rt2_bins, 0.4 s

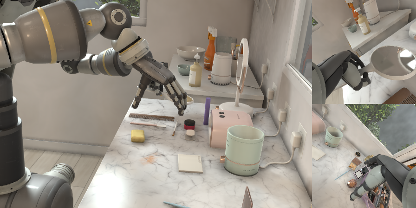R 596 -332 265, 0 0 -100, 100 0 0, 81, tips 13 -10 103, 18 89 104, 3 90 105, -11 90 102, -24 88 86. L 545 336 67, 25 -3 -97, -10 -100 1, 5, tips 14 -26 90, 15 -50 92, 6 -38 52, -9 -36 47, -18 -35 43. Camera 663 -1087 545, -9 94 -34, 99 11 5

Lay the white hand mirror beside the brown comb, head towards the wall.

0 128 128 128 128 128 128 0 128 128 128 128 128 128 128 128 128 128 128 128 128 128 128 132 153 91 129 139 145 255 128 128 128 128 128 128 128 128 128 128 128 128 128 128 128
